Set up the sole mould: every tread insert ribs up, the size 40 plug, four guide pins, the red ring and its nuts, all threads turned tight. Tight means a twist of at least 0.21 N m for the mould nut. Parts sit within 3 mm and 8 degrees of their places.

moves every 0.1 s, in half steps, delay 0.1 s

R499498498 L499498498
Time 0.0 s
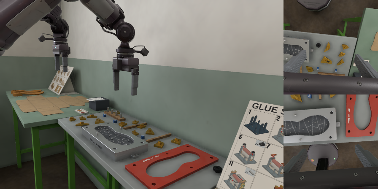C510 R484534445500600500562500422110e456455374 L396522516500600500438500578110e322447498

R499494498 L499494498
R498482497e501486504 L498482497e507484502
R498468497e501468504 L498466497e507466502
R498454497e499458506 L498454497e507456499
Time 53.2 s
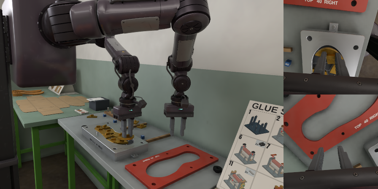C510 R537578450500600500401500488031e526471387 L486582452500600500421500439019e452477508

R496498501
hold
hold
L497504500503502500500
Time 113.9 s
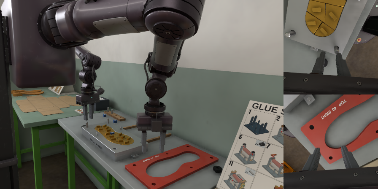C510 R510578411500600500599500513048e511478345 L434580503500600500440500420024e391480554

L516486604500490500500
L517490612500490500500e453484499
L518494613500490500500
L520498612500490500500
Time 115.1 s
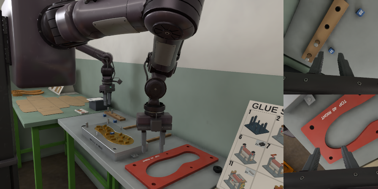C510 R510578412500600500599500513048e511478345 L447579574500600499459499409032e383476554

L504502530
L500500513502498499500
hold
hold
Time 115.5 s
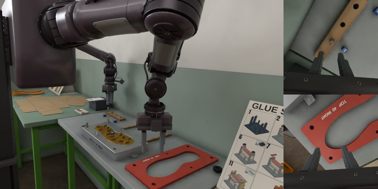C510 R510578412500600500599500513048e511478344 L448580582500600500461500408032e387477554

hold
L508510494
L515522490
L519532488500500503500
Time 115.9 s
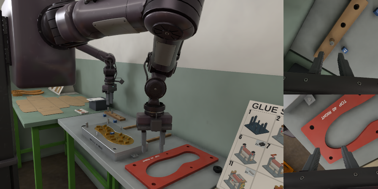C510 R510578412500600500599500513048e511478344 L449581582500600500461500408032e388477554

L517536489
L512534493
L502530496
L499522498
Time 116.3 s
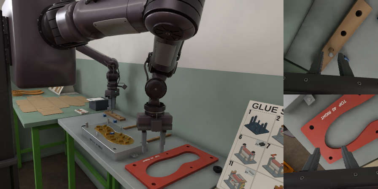C510 R510578412500600500599500513048e511478344 L453588580499600500461499408032e394481554

L497514500500500497468
L498508497
L499502498500500500500
hold
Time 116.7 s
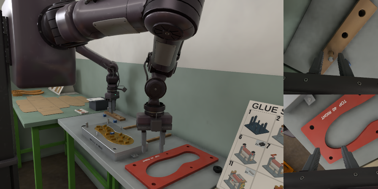C510 R510578412500600500599500513048e511478344 L453592580500600500461500408032e395483553

hold
hold
L496496498
L496486498
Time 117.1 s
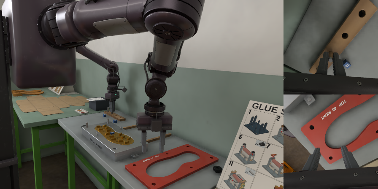C510 R510578412500600500599500513048e511478344 L453592580500600500461499408011e395483553

L499474498
L503468488
L507468474
L515470455
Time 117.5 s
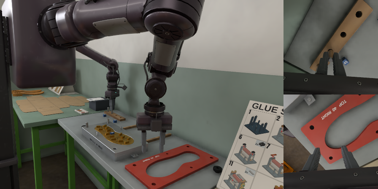C510 R510578412500600500599500513048e511478344 L453588579500600500461500408011e393481554

L523474436
L533478416
L537480399
L539482395e539490492
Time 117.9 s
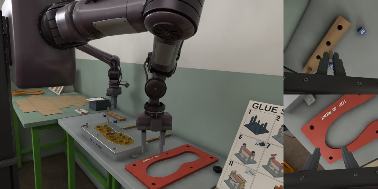C510 R510578412500600500599500513048e511478344 L459582565500600500461500408011e394479554

L539486395e544496491
L539488395e548500490
Re502500503 L538490396
L539492398
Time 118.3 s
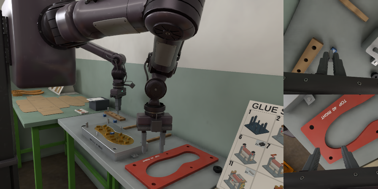C510 R510578412500600500599500513048e511478345 L468579542500600500461500408011e402478552

L538496396
L539494395
L538498396e571502461
L539498398e573506457
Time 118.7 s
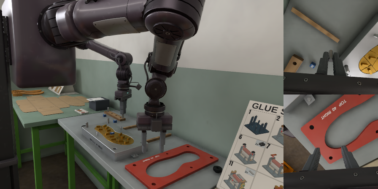C510 R510578412500600500599500513048e511478344 L477578519499600500461500408011e415480547

L539498398e572514453
L536500397e570514447
L537500399e570510440
L536502397e572494430
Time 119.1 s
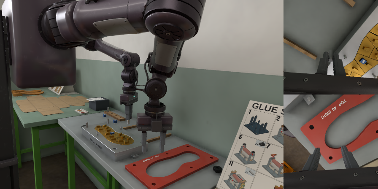C510 R510578411500600500599500513048e511478344 L486578496499600500461500408011e431482537

L538502396e570492421
L539502398
L536502400
L530502412
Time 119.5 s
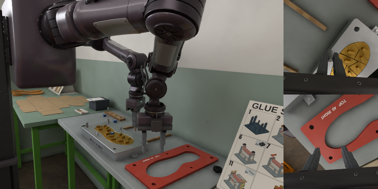C510 R510578411500600500599500513048e511478345 L495579473499600500461500408011e446482520

L525500429
L517500451
L508500471
L501500489
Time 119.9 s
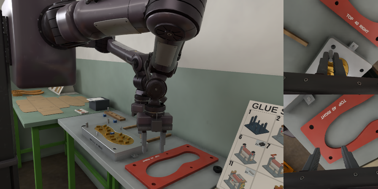C510 R510578411500600500599500513048e511478345 L501580457499600500461500408011e453484505

hold
L498498501
hold
hold
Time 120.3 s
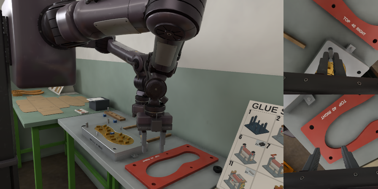C510 R510578412500600500599500513048e511478345 L502580455500600500461500408011e453484504

L497506500
L498512501
L497518502
L498522501
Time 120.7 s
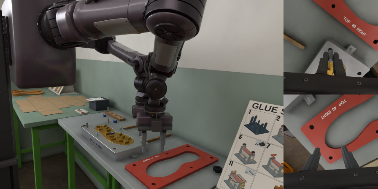C510 R510578411500600500599500513048e511478345 L502581455499600500461500408011e453485503

L497522500
L497520500
L497514500
L497510500500500500513
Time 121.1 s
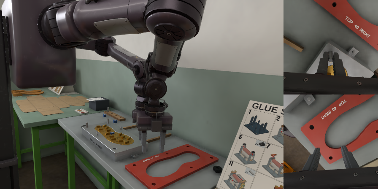C510 R510578412500600500599500513048e511478345 L502587455499600500461500408011e454488502

hold
hold
hold
hold
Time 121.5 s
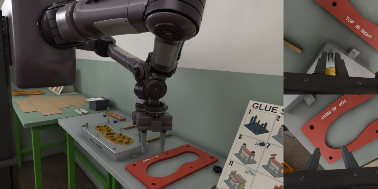C510 R510578412500600500599500513048e511478345 L502588455499600500461500408023e454489502

hold
L496496501
L496486501
L497474502
L493466511
